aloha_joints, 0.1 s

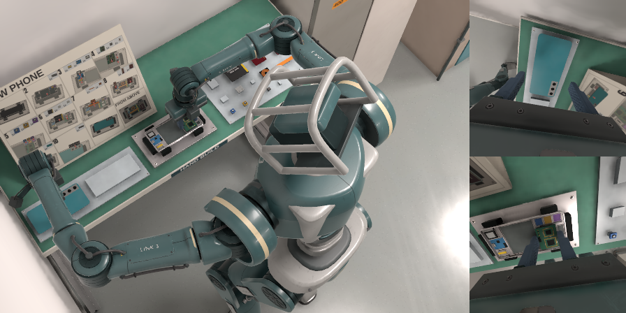R joints 81 13 -93 88 -98 85 -96, 448 0 40, 0 0 -100, -16 -99 1, 37. L joints 86 61 -91 77 -91 85 -84, 509 432 76, 0 0 -100, 99 -16 0, 88. Torso joints 414. Base. Camera -268 618 1725, 29 -34 -90, -71 -70 4
[1.500, 1.071, -1.591, 1.336, -1.584, 1.483, -1.461, 0.80, 1.422, 0.236, -1.619, 1.534, -1.710, 1.489, -1.676, 0.34, 0.414, 0.000, 0.000, 0.000]

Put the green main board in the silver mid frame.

[1.500, 1.071, -1.591, 1.336, -1.584, 1.483, -1.461, 0.80, 1.419, 0.238, -1.621, 1.537, -1.713, 1.486, -1.674, 0.30, 0.414, 0.000, 0.000, 0.000]
